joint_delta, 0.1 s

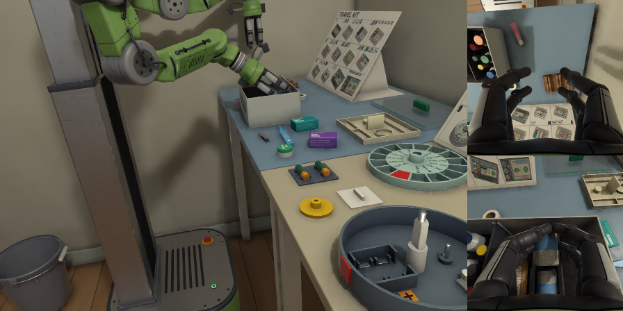R joints -47 -28 28 96 117 76 -52, 453 -21 876, 77 -6 -64, -7 -100 0, 0, tips 18 3 142, 18 18 143, -18 27 146, -18 -22 146. L joints 15 -30 88 56 62 -150 -47, 440 291 995, 0 -1 -100, 8 100 -1, 45, tips 19 30 147, 18 -30 146, -18 -31 146, -18 31 147. Torso joints 777. Base. Camera 167 -1030 1147, 10 91 -41, 98 -16 -11

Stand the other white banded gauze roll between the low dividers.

R500504494493501490510500t500501500i500499500m500482495r500516494 L500500500500500500500499t500500500i500500500m500500500r500500500
